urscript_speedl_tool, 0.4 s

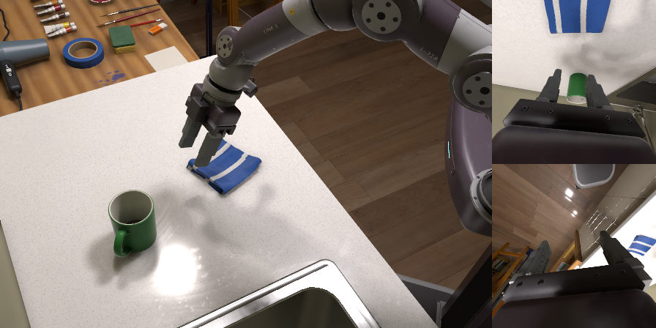R 323 578 986, 0 100 0, -29 0 -96, 94. L -61 737 665, -35 91 -24, 56 -1 -83, 47. Camera 857, 4 76 65, 100 -5 0

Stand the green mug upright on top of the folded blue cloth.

speedl(in_tool([0.000, 0.000, 0.000, 0.00, 0.00, 0.00]), a=5) # right
rq_move(0) # right
speedl(in_tool([-0.160, 0.042, 0.011, 0.00, 0.01, 0.00]), a=5) # left
rq_move(0) # left
